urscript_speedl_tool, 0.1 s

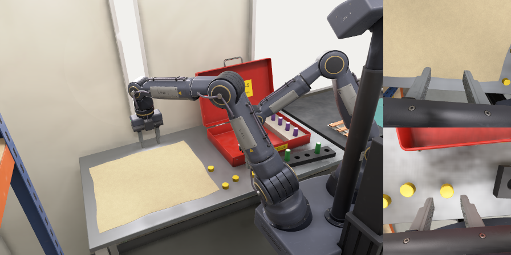R 199 761 983, 0 100 0, 93 0 37, 42. L -203 602 946, 0 100 0, 93 0 36, 50. Base. Camera 826, -4 50 86, 100 8 0

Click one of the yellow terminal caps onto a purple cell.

speedl(in_tool([0.001, -0.001, 0.126, 0.00, 0.00, 0.00]), a=5) # right
rq_move(158) # right
speedl(in_tool([0.000, 0.000, 0.000, 0.00, 0.00, 0.00]), a=5) # left
rq_move(138) # left
set_base([0.000, 0.000, 0.00])
